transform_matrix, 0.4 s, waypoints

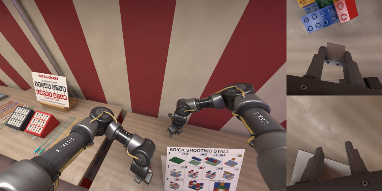R 475 -269 133, 0 0 -100, 45 -89 0, 38. L 256 -13 114, 0 -1 -100, -62 -78 0, 30. Base. Head -6 40. Camera 134 -9 825, 76 -8 -64, -10 -99 0
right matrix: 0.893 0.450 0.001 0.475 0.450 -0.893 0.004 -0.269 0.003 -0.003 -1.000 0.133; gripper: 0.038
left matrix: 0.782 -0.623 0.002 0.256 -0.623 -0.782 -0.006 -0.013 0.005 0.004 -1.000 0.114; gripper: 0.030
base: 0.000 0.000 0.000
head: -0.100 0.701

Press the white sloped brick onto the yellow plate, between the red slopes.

right matrix: 0.893 0.450 0.002 0.475 0.450 -0.893 0.004 -0.269 0.003 -0.003 -1.000 0.133
left matrix: 0.299 -0.954 0.001 0.325 -0.954 -0.299 -0.003 -0.047 0.003 0.000 -1.000 0.169; gripper: 0.000
